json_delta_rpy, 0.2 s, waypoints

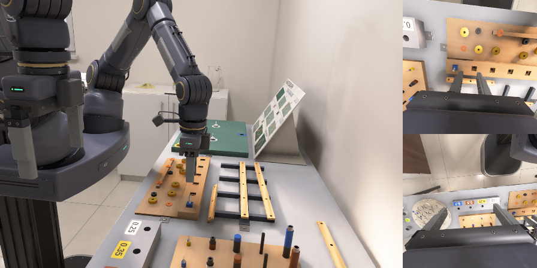R 268 -422 255, 0 0 -100, 0 100 0, 110. L 431 -116 89, 0 0 -100, -2 100 0, 31. Base. Camera 538 -801 430, -12 94 -31, 99 13 4

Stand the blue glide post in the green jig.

{"right": {"position": {"x": 0.0, "y": 0.1, "z": -0.1}}, "left": {"position": {"x": 5.0, "y": -38.0, "z": -5.4}, "rotation": {"roll": -0.3, "pitch": -0.2, "yaw": 0.0}}}
